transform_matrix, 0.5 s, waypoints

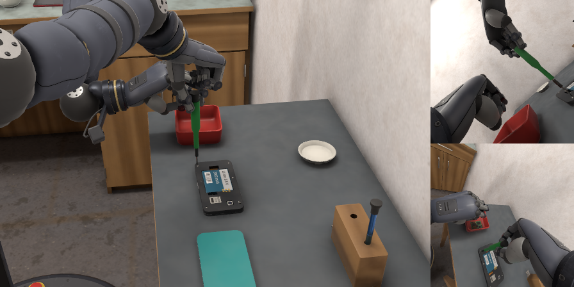R 415 -53 1024, 5 -2 -100, 60 80 1, 1, tips 16 37 124, 16 61 124, 7 45 63, -10 43 56, -22 42 51. L 409 64 961, 83 26 -49, -51 2 -86, 0, tips 21 -44 81, 17 -48 124, 6 -44 74, -10 -40 66, -23 -38 60. Base. Camera 509 -868 1489, -6 83 -56, 100 7 -1
right matrix: -0.802 0.596 0.047 0.415 0.596 0.803 -0.020 -0.053 -0.050 0.012 -0.999 1.024; gripper: 0.001; thumb: 0.016 0.037 0.124; index: 0.016 0.061 0.124; middle: 0.007 0.045 0.063; ring: -0.010 0.043 0.056; little: -0.022 0.042 0.051
left matrix: 0.210 -0.513 0.832 0.409 -0.966 0.020 0.256 0.064 -0.148 -0.858 -0.491 0.961; gripper: 0.000; thumb: 0.021 -0.044 0.081; index: 0.017 -0.048 0.124; middle: 0.006 -0.044 0.074; ring: -0.010 -0.040 0.066; little: -0.023 -0.038 0.060
base: 0.000 0.000 0.000

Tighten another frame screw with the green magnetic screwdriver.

right matrix: -0.995 -0.084 0.044 0.419 -0.083 0.996 0.026 -0.053 -0.046 0.022 -0.999 1.025; thumb: 0.018 0.055 0.117; index: 0.019 0.044 0.119; ring: -0.010 0.042 0.056; little: -0.021 0.041 0.051
left matrix: 0.210 -0.513 0.832 0.409 -0.966 0.020 0.256 0.064 -0.148 -0.858 -0.492 0.961; index: 0.017 -0.048 0.125; middle: 0.006 -0.044 0.075
base: 0.001 0.000 0.001
